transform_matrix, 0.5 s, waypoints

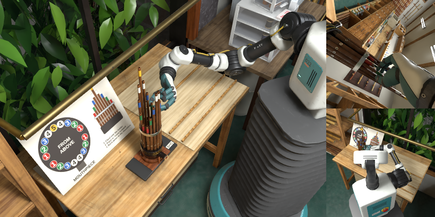R 567 -155 288, 89 46 0, -46 89 -1, 12, tips 15 33 124, 23 60 125, 6 60 125, -10 40 66, -21 39 59. Base. Camera 756 556 1136, -20 -62 -76, -95 30 0
matrix: 0.004 -0.463 0.886 0.567 -0.004 0.886 0.463 -0.155 -1.000 -0.006 0.001 0.288; gripper: 0.012; thumb: 0.015 0.033 0.124; index: 0.023 0.060 0.125; middle: 0.006 0.060 0.125; ring: -0.010 0.040 0.066; little: -0.021 0.039 0.059
base: 0.000 0.000 0.000

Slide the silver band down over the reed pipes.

matrix: 0.004 -0.463 0.886 0.567 -0.004 0.886 0.463 -0.154 -1.000 -0.006 0.001 0.289; gripper: 0.005; thumb: 0.015 0.035 0.124; index: 0.024 0.056 0.126; middle: 0.006 0.056 0.125; ring: -0.010 0.040 0.065; little: -0.021 0.039 0.058
base: 0.000 0.000 -0.001
